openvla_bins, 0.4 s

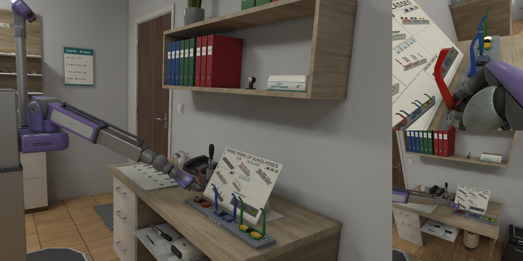R 13 285 1543, 64 57 52, 54 16 -83, 1, tips 15 40 121, 23 56 121, 6 56 122, -8 29 64, -16 30 56. Base. Camera 618, 4 -99 -15

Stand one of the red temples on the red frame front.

144 149 67 128 128 128 0 128 128 128 128 128 128 128 128 128 128 128 128 128 128 128 128 128 128
